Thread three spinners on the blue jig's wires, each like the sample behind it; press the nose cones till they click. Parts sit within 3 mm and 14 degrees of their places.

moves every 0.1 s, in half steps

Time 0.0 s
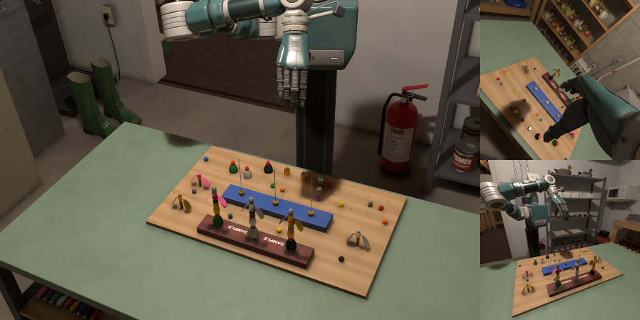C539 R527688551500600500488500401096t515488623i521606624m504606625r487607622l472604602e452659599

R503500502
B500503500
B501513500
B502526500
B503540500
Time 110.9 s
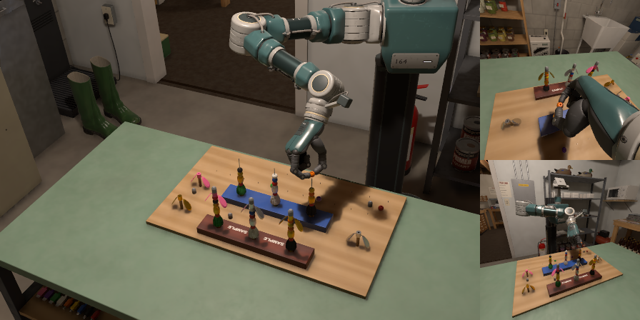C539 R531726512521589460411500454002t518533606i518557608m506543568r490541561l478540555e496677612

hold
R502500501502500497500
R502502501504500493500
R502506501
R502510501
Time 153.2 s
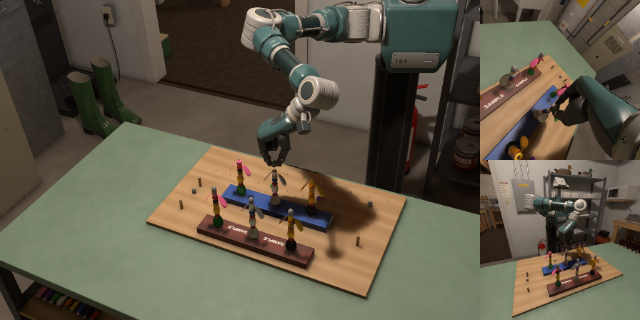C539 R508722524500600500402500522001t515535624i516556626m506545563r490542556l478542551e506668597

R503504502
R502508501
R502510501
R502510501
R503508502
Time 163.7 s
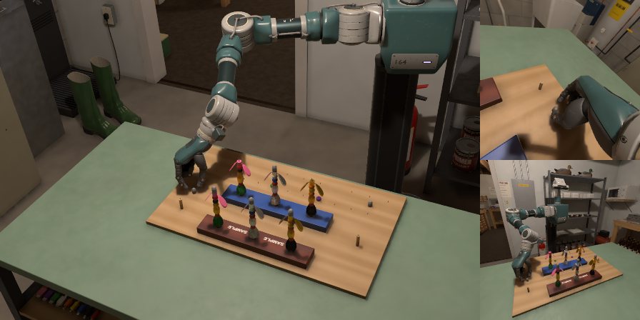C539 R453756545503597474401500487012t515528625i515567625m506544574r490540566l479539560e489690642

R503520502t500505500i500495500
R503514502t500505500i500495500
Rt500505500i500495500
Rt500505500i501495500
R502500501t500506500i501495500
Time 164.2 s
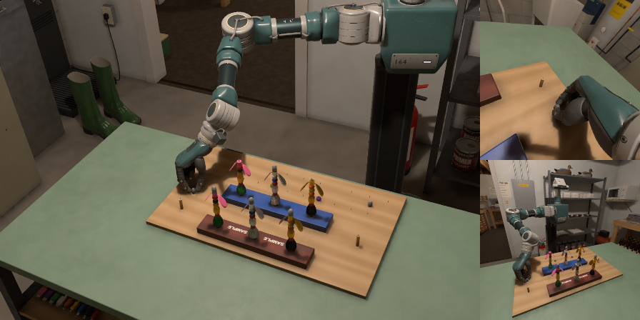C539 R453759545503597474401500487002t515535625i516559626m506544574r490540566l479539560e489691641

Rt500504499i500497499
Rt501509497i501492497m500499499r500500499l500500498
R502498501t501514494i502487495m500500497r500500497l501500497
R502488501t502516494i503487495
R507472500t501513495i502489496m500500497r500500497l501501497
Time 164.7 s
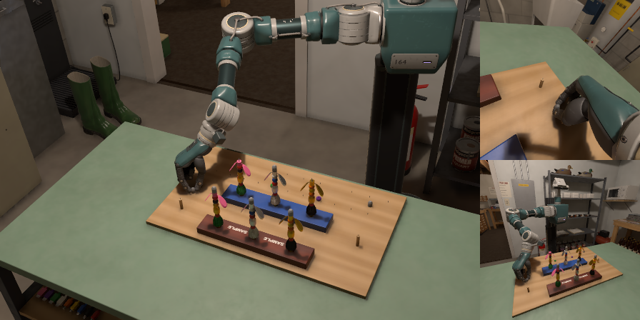C539 R453758545503597474401500487000t515536624i517558625m506544571r490540563l479539557e489691641

R522456495t501508498i501493498m500500497r500500497
R539444495t501506498i500494498m500500497l500500498
R555430493m500500497r500500497l500500498
R565418492m500500497
R571414490t501508498i501493498m500500497r500501498l500501498
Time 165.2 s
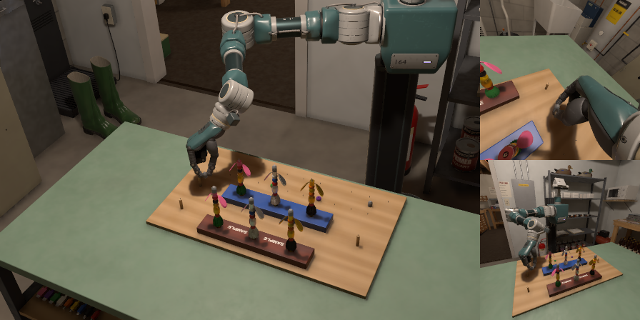C539 R464741543503596474401499487001t515536624i516558625m506544567r490540559l479540554e489690643

R574414486501498498500t501509497i501491497m500500497r500501498
R573416488t502511497i502490497l500501498
R570422488t502512496i502488496m500501498r500501498
R565438485t502513496i502487495l500501499
R556456477t502514496i502486495r499501499e504478469
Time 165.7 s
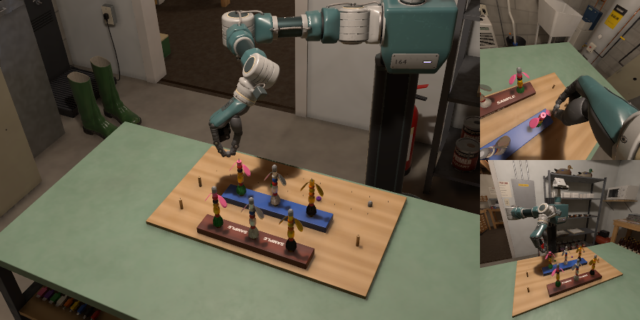C539 R481723539504597474401500486000t515536624i516558625m506545563r490542557l478541551e489686638

R543478475t501510497i501491497m500500499r499501499
R530492479500502500500t501506498i501495498
R515502491m500499501r500501500
R507500497i501494498r500500501l501500501
hold
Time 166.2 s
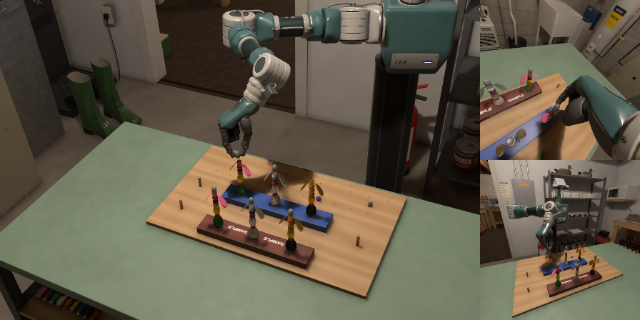C539 R486722535503597474401500487001t515536624i516559625m506544564r490542557l478542552e490683632

R503498502
hold
R505502503
R505504503
R505508503
R503508502
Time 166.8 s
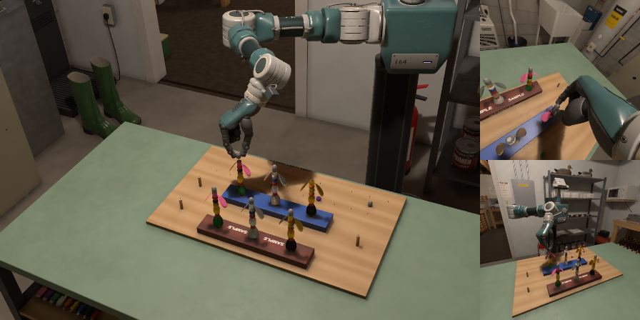C539 R487723535503597474401500487001t515536624i516559625m506544564r490542557l479542552e490683632

R503510502
R502508501
hold
hold
hold
R503500502t500503499i500497499
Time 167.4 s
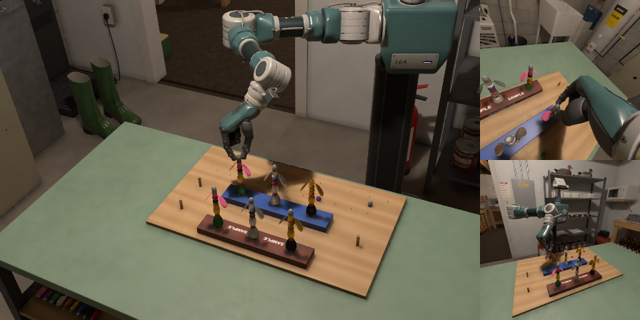C539 R487725535503597474401500487001t515536624i516559625m506544564r490542557l479542552e490684632

R503502502t500501500i500499500
Rt500499500i500501500
R502498504t500498500i500502500
R502496504t500498500i500503500
R502494504t500497500
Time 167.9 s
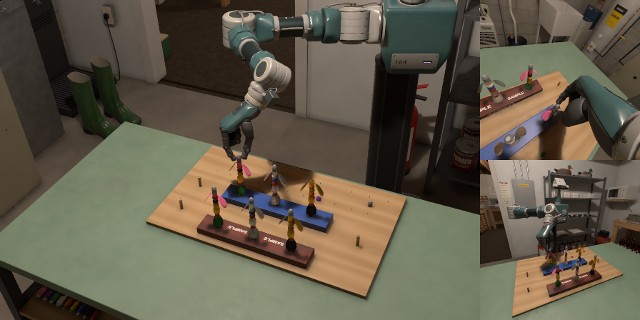C539 R487725536503597474401500487004t515533624i516561625m506544564r490542557l479542552e490684633

R502490501497500501500t500495500i499505500m500499503r500499502l500499502
R503488499493500500500t500495500m500499505r500497504l501497503
R502488497485500497500m500500504r500498507l501498503
R503490495481500497500m500500502l500499502
R503494492478500497500m500500502l500500502
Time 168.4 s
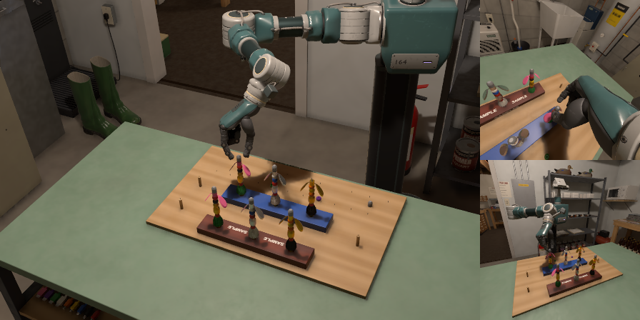C539 R487723534505594466401500487011t515528624i515566625m507544569r490540564l479539556e489685635

R503496492479500498500m500500502r500500502
R502498494484500499500m500500502l500500502
R502502494488500500500m500500502
R512514489m500500502l500500502
R521524483m500500502
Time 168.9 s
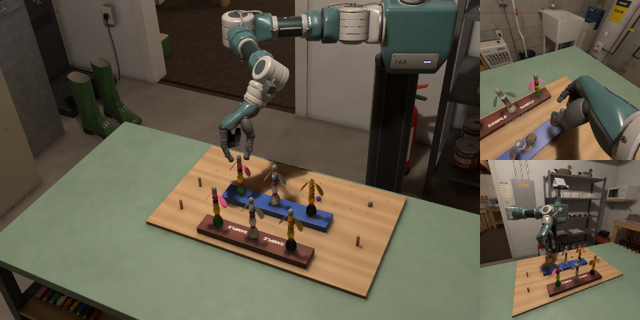C539 R487723532506589455401500487011t515528624i515566625m507543571r490540566l478539558e489686638

R522524485m500500502
R514518493m499500502
R509514501
R508516503
R508520503
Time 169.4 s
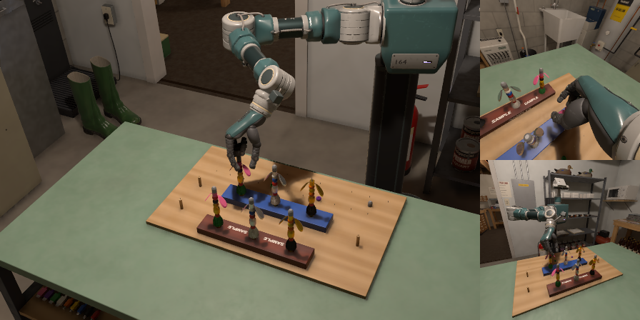C539 R490728529505589454401499487011t515528624i515566625m506543573r490540566l478539559e489686635

R509528504
R509534504m501500502
R508536505m501500503
R508536505m501500503
R507534504
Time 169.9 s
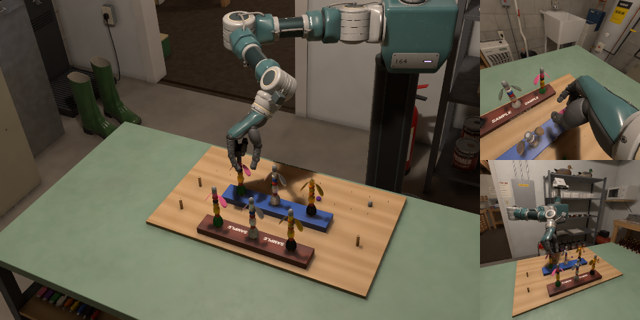C539 R491728529504589454401498486012t515528624i515566625m506545572r490540566l478539559e489686634

R504524505
R499510504
R498498503
R497486505m500498504
R491480511m500498504
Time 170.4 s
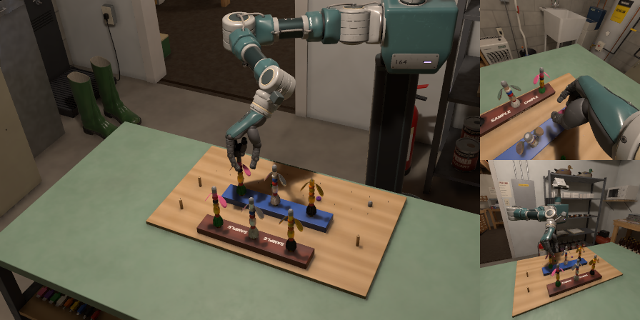C539 R490728529505590456401499486012t515528624i515566625m507544574r490540566l478539559e489686635

R485480516m500499501
R484488525
R487496527
R493498524m499501499
R498500518
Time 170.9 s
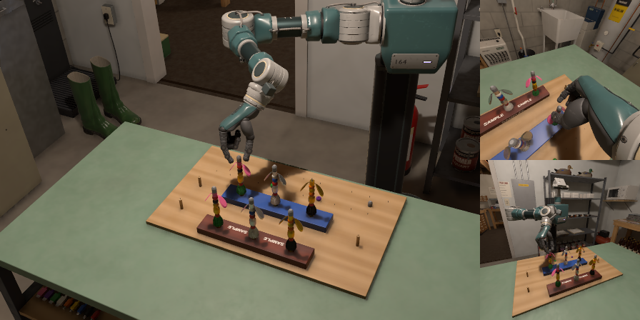C539 R486725535506589455401500487011t515528624i515566625m507543576r490540566l478539559e489688641

Rm500501499
R502500504
R503498502
hold
Rt500503500i500497500
R502500501t500505500i500495500
R502502501t500505500i501495500
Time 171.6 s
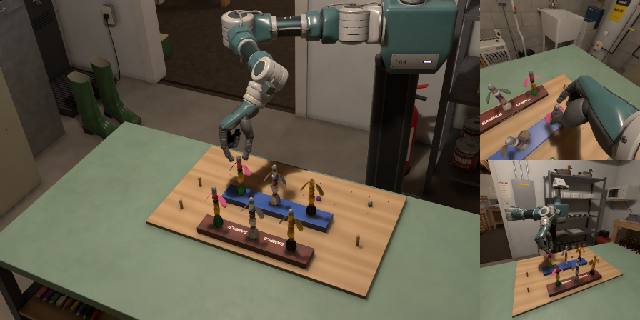C539 R486725536506589455401500487008t515530624i515564626m507544575r490540566l478539559e489688642

Rt500505500i501495500
Rt500502500i501495500
Rt500499500i500495500
Ri500495500
Ri500494500
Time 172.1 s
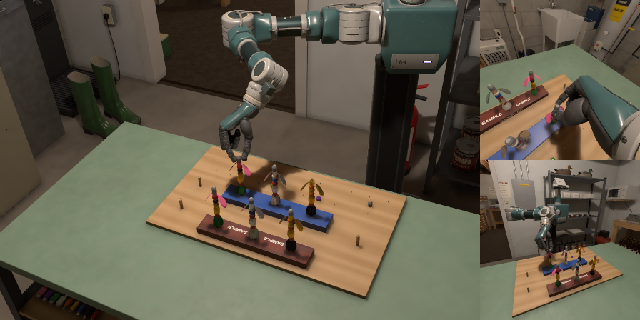C539 R486726535506589455401500487003t515532625i516557626m507544575r490540566l478539559e489688642

Rt501505499i501496499m500500499
Rt501511497i502491496m500500497r500501498l501500499
Rt501516495i502486493r500500497l501500497
R503496502i502487493m500500497r500500497
R503492502t501516495i503485494m500500497r500500497l501500497
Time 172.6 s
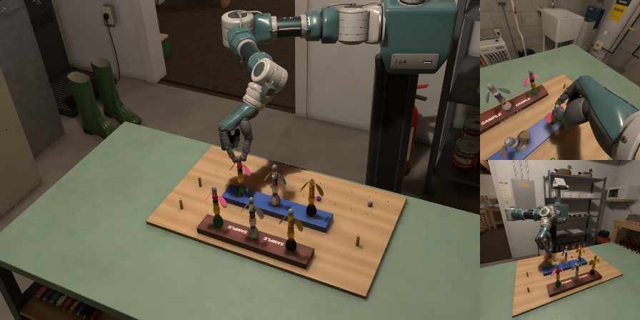C539 R486726535506589455401500487000t515534624i516555625m507544571r490540563l479539557e489688642

R503490502m500500497r500500497
R503488502m500500497r500500497l500501498
hold
Rt503515496m500500497r500501497l500500498
Rm500500497l500501498
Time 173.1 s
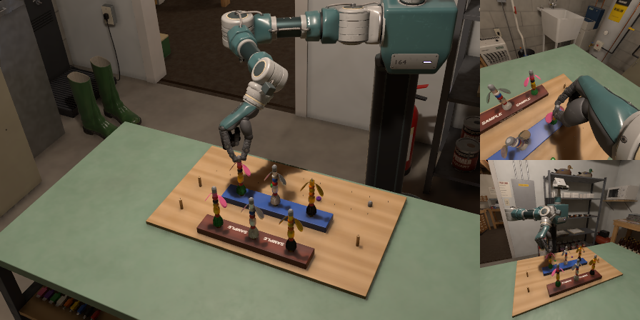C539 R486726535506589455401500487000t514534624i517555626m507544567r490540559l479540554e489688642

hold
Rt503512497i501488496m500500498
R502496504t501504499i500496499m500500501l500499500
R502498504t500499500i500501500r500500501l500499501
R502502504t500499500
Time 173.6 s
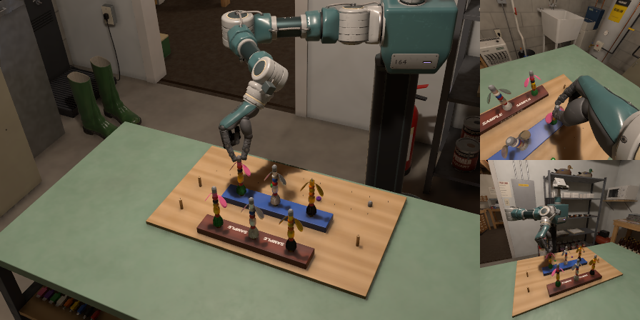C539 R486725535506589455401500487002t514533625i517557626m507544566r490541558l478540552e489688642

Rt500498499i500501499
R502502504t500498499i500502499
R503496507t500495500i499507500m500500502r500500501l501500501
R505486518t501491500i499512500m500500505r500499503l500500502
R509478530t501494500i498509500m500500505r500498503
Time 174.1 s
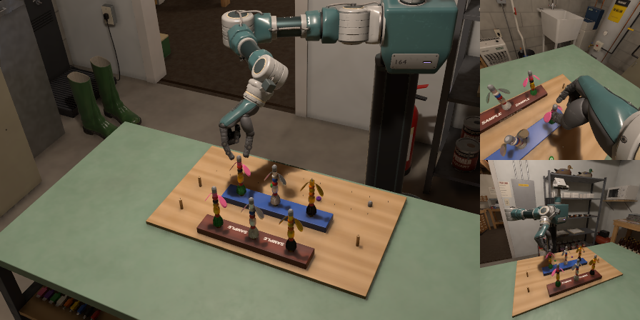C539 R486724538506589455401500487014t514526624i516566626m507544570r490540561l478540555e489688643

R524484537t501498500m500500505r500499503l500500502
R541498532r500500502
R564514518500498500500r500500502l500500502
R583528502500494500500i500499500m499500501r500500502
R595534486500492500500l500500502
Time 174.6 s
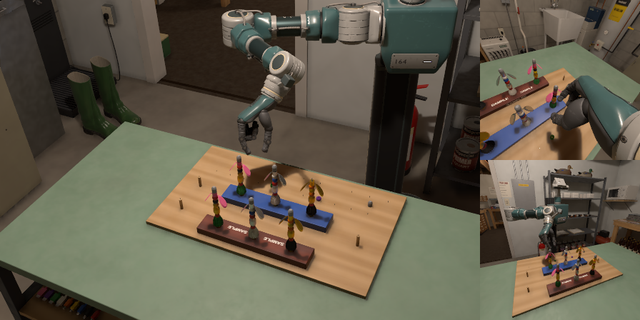C539 R500726542507589455401500485015t515526624i515569626m506544573r490539564l478540557e489689645

R600536479500490500500m500500501r500501502l501499503
R603536474501490498500m500500501e506482432
R603536474501488498500e511476426
R603534474500488500500e516480417
R604536477500490500500
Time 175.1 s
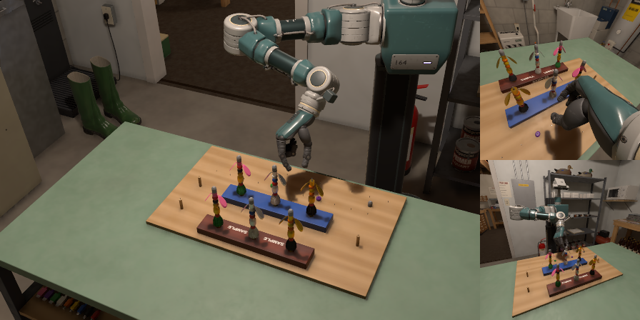C539 R526736535511589456403500476015t515526624i515568626m506543574r490540566l479539560e491685627

R602536479500490500500
R602538479500490500500
R602540479500490500500
R602540479500490500500
R601540478500490500500
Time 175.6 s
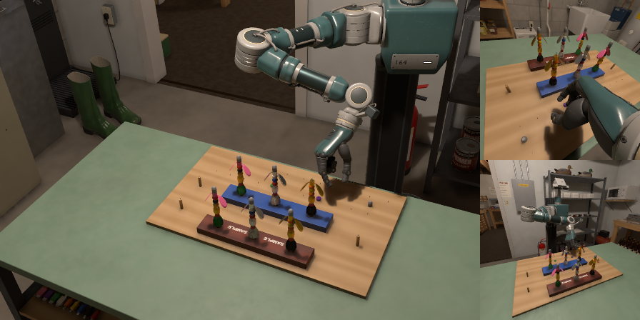C539 R552746530514589457405500468015t515526624i515568626m506543574r490540566l479539560e499685603

R596536477500490500500
R584532478500492500500e552514429
R569528483500492500500e543508445
R548524489
R531522496
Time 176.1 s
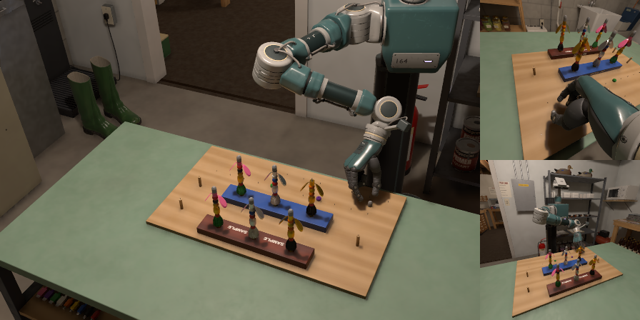C539 R569753525517589458408500462015t515526624i515568626m506543574r490540566l479539560e511688585

R514514500
hold
hold
hold
R502512501t500505500i500494500
R502524501
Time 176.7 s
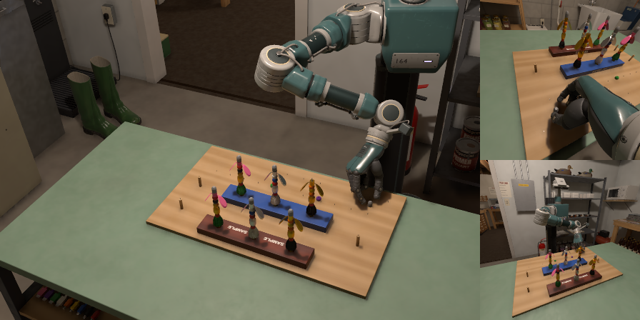C539 R570757525517589458408500462011t515528624i515566626m506543574r490540566l479539560e513690584

R502524501t500505500i500494500
R502514501t500504500i500493500
Rt500504500i500494500
Rt500504500i501493500
Rt500505500i501493500
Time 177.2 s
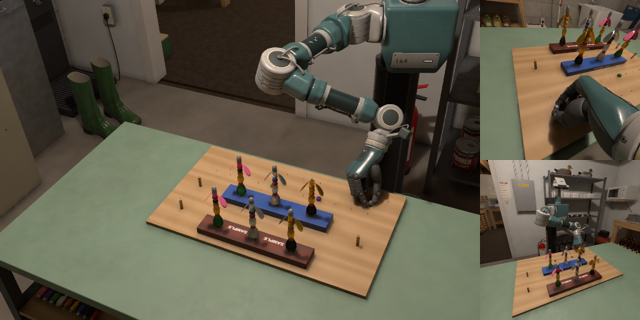C539 R570759525517589458408500462003t515532625i516558626m506544574r490540566l479539560e513692583

Rt500502499i501496499
Rt500507498i501493497m500500499r500500499l500500499
R502500501t501513496i502488495m500500497r500500497l500500497
R502490501t501517494i502486494l501500497
R498478499i502487495m500500497r500500497
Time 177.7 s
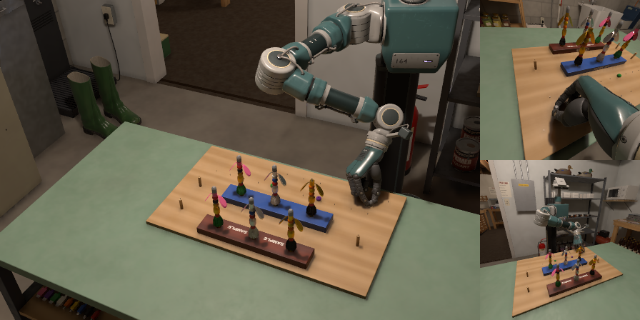C539 R570758525517589458408500462001t515534624i516555626m506544572r491540563l479539557e513692583

R486464496t501512497i502490497m500500497r500500497l501501497
R471456493t501507498i501493498m500500497
R454442486m500500497r500500497l500500498
R443432484500498500500m500500497r499501498l500500498
R437424480m500500497
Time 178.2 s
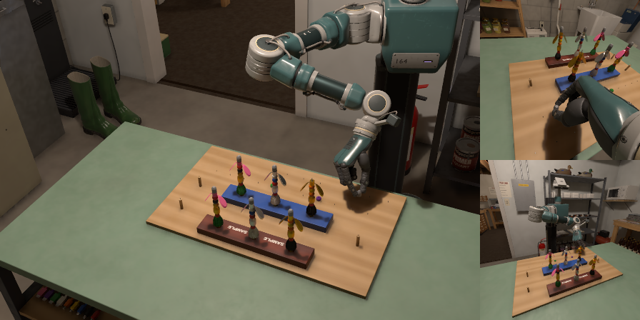C539 R560745521518589458408500461001t515534624i516556626m506544567r490540559l479540554e507685591

R434424480
R432424479r500502499l500501499
R432426479
R435428479
R438432481
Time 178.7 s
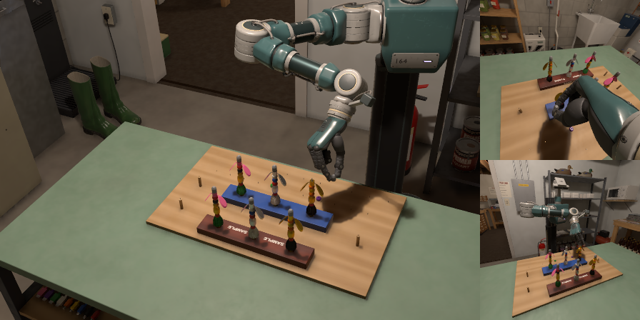C539 R542727516518589458408500461001t515534624i516556626m506544566r490542558l479541552e499679604

R441450485
R446470488
R458490491
R472502496
R487506498
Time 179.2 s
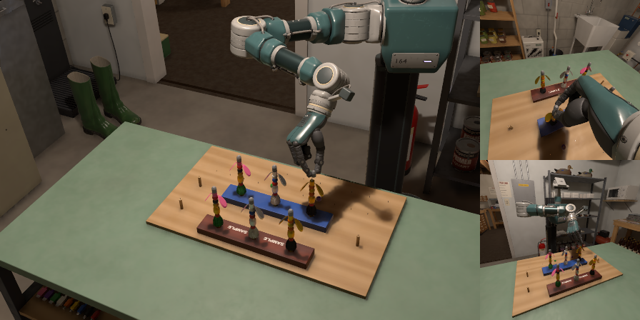C539 R531722513518589458408500461001t515534624i516556626m506544566r490542558l479541552e496679610

hold
hold
hold
R502500504
R501502503
R501506503
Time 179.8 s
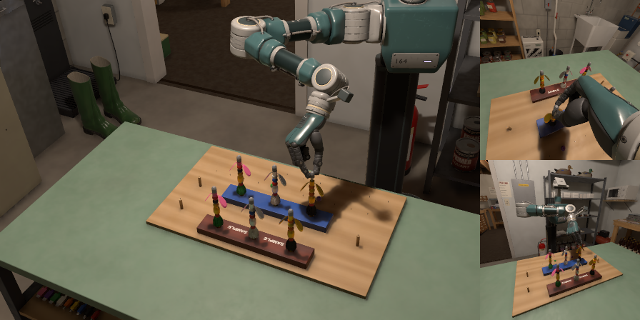C539 R530722513517589458408500461001t515534624i516556626m506544566r490542558l479541552e496679610

R501510503
R503510502
R503508502e502494501
R503506502e502494501
Re499502502
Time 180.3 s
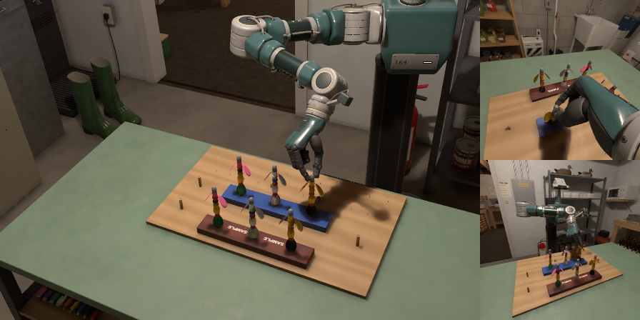C539 R530725513517589458408500461001t515534624i516556626m506544566r490542558l479541552e496679611

hold
hold
Rt502506499i501494498
R502502501t500502500i500498500
R502500501t500499500i500501500
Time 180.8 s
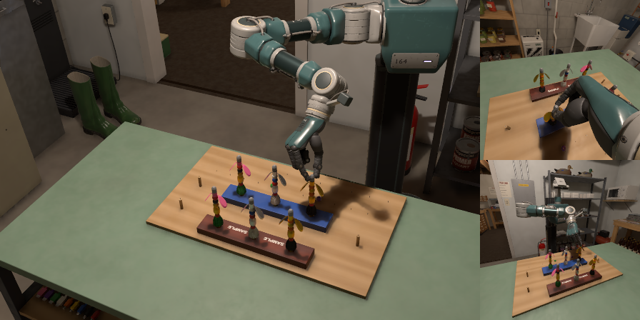C539 R530725513517589458408500461002t516533625i516556626m506544566r490542558l479541552e496679611

Ri500502500
R503498499t500498499i500502499
R505498496t500498500i500503500
R512498489t500494500i499507500m500500501r500500501l500500501
R519498482t500494500i499509500m500499503r500498503l500499504
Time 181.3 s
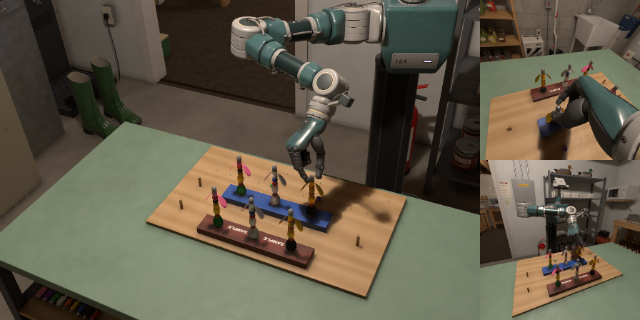C539 R531725511517589458408500461009t515528624i516561626m506544566r490542559l478541553e497679609

R526502479t500497500i499506500m500498504r500498504l500499503
R527506482t500501500m500498504r500498504l500500503
R521510490m500499503r500499503l500500502
R514512497m500500502r500500502
R508514503m500501502r500500502l500500502
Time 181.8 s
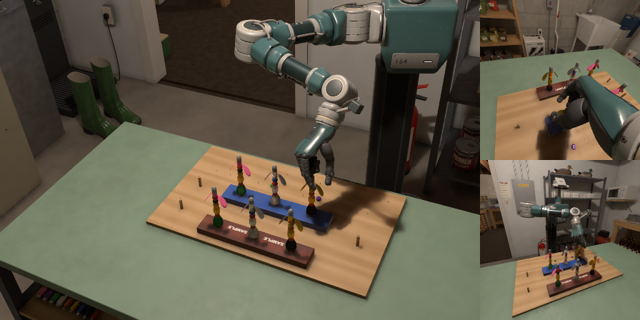C539 R536727508517589458408500461011t515528624i515566626m506542571r490540564l478540557e499679604

R508516503r500500502
R507520504m500501502
R508528505r500501501l501499501
R508532505m500501503
R508538505m500501504
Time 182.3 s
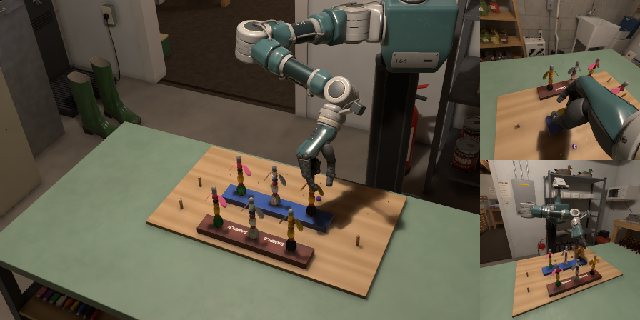C539 R536728508516589457408498461012t515528624i515566626m506543570r490540566l479539559e500680603

hold
R507534504m500501505
R503524502m500501506
R500510500
R497498501m500500506
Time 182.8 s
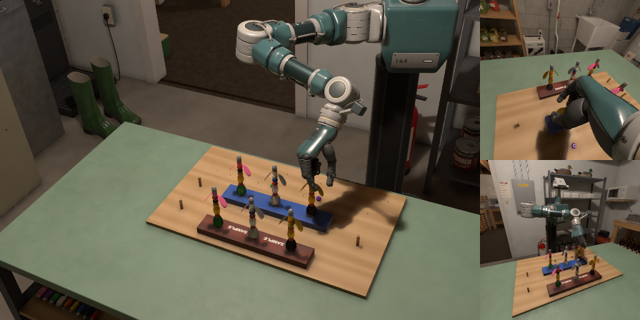C539 R537728508516590459408499461012t515528624i515566626m506544573r490540566l479539559e500680603

R494486498m500500506e495492511
R486482503e495488516
R481482511m500500501e489492524
R480488523m500500498e486502529
R482494524m500500497
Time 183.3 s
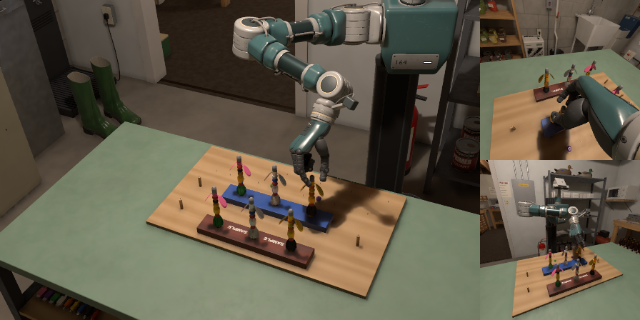C539 R533725510517589458408500461012t515528624i515566626m506544578r490540566l479539559e498678607

R487498523
R493498517m500500498
hold
hold
R502500501
hold
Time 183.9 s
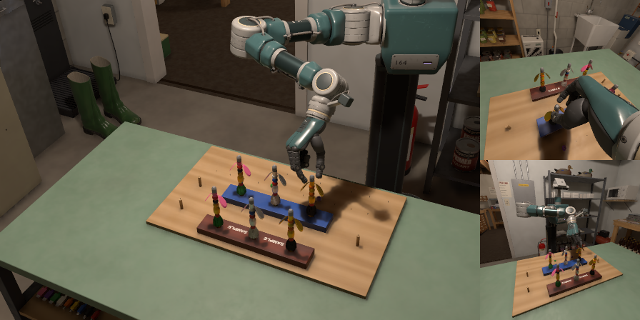C539 R531725513517589458408500461012t515528624i515566626m506544575r490540566l479539559e496679610

hold
hold
R503500502t500505500i501493500
R503502502
Rt500505500i501493500
Rt500504500i501493500
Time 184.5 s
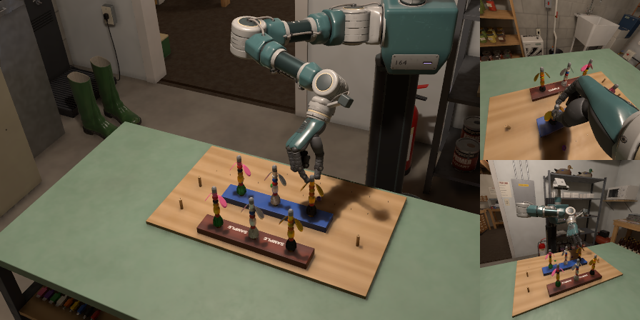C539 R531726513517589458408500461003t516533625i516559626m506544574r490540566l479539559e496679610

Rt499504500i500493500
Rt499499500i500494499
Rt500505498i501492497m500500499
Rt501511496i502488495m500500497r500500497l500500498
Rt502516495i503485494
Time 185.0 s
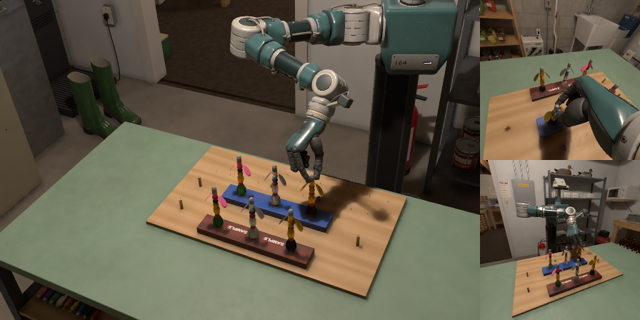C539 R530726513517589458408500461001t515534624i516555626m506544573r490540564l479539558e496679610

Rm500500497r500500497l501500497
R502494504m500500497r500500497
R501492503i502485494m500500497l501501498
R502490501m500500497r500500497l500500498
hold
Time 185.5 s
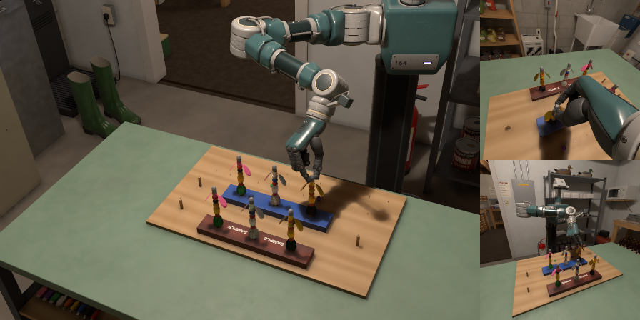C539 R530726513517589459408500461000t515534624i517555626m506544568r491540560l479540555e496679610

R503490502m500500497r500500497l500500498
hold
Rm500500497r499501498l500501498
hold
Rt502511497i501489496m500500498r500501499
R502494504t501504499i501496499m500500501r501500500
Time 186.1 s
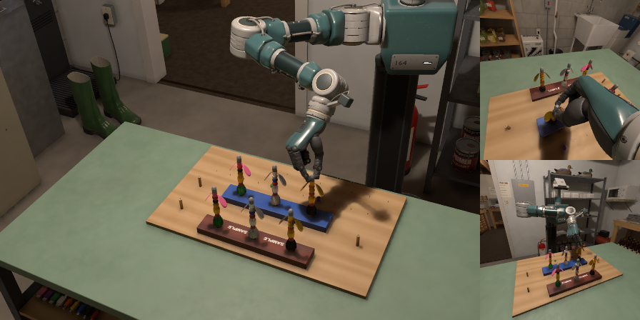C539 R530726513517589458408500461001t514534624i516556626m506544564r490541557l479540552e496679610

R502498504t500499500i500501500r501499501l500499501
R502500504t500499500r500499501
Rt500498500i500501500
R501502503t500498500i500501500
R500498507t500495500i499507499m500500502r500500501l501500501
R499488516t501490500i499513499m500501503r500500502l500500502
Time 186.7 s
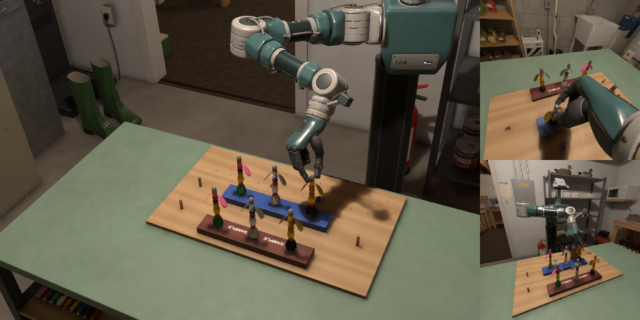C539 R530725513517589458408500461006t514530624i516559626m506544566r491540559l479539553e496679611

R501474527t501486500i499516499m500501504r499501504
R507460543t500488500i499513500m500501503r499500504l500500504
R517452554t500494500r500500504
R523446563m500499504r500499503
R525444564r500500502l500500502
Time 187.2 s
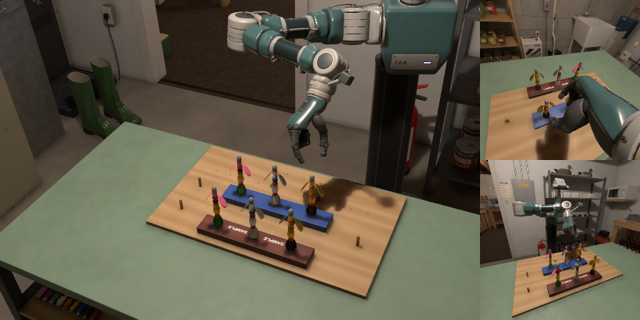C539 R532716524517589458408500461029t515517625i515576626m506545571r490540564l478539558e494678618

R521450559m500499503r500500502
R518458550
R515470536l501500501
R511480524
R506488513
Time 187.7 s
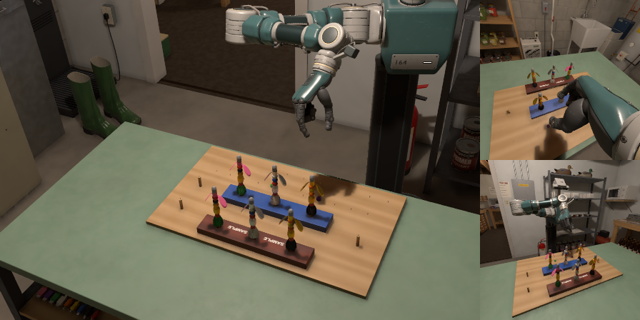C539 R536707535517589458408500461028t515517625i515577626m506544574r490540566l479539560e493676623

hold
hold
hold
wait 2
R504500501
hold
